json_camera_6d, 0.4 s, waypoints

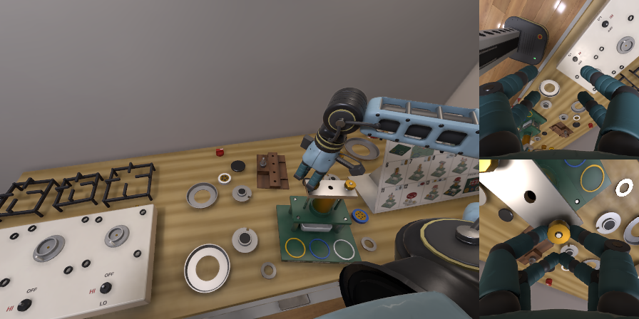R 183 53 560, -6 65 76, -68 53 -51, 19, tips 18 -18 130, 19 17 130, -19 5 126, -19 -6 127. L -331 153 193, 0 70 72, -74 -48 47, 49, tips 19 33 131, 19 -33 131, -19 -33 131, -19 33 131. Base. Head -29 46. Camera 668, 0 -70 -72
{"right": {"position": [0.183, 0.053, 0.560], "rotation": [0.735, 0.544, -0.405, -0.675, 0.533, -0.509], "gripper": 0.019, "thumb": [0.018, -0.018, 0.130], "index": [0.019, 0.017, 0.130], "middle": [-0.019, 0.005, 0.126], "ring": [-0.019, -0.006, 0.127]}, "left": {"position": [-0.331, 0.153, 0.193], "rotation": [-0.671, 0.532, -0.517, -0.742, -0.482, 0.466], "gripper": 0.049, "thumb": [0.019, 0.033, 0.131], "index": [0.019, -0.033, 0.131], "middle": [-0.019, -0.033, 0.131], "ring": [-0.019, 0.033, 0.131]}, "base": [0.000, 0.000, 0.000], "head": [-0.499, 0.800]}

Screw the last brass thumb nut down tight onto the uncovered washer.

{"right": {"position": [0.189, 0.049, 0.562], "rotation": [0.432, 0.705, -0.563, -0.901, 0.314, -0.298], "gripper": 0.004, "thumb": [0.019, -0.003, 0.124], "index": [0.017, -0.007, 0.119], "middle": [-0.019, -0.005, 0.121], "ring": [-0.019, 0.005, 0.121]}, "left": {"position": [-0.331, 0.152, 0.193], "rotation": [-0.671, 0.533, -0.516, -0.742, -0.482, 0.467], "gripper": 0.050, "thumb": [0.019, 0.033, 0.131], "index": [0.019, -0.033, 0.131], "middle": [-0.019, -0.033, 0.131], "ring": [-0.019, 0.033, 0.131]}, "base": [0.000, 0.000, 0.000], "head": [-0.497, 0.800]}
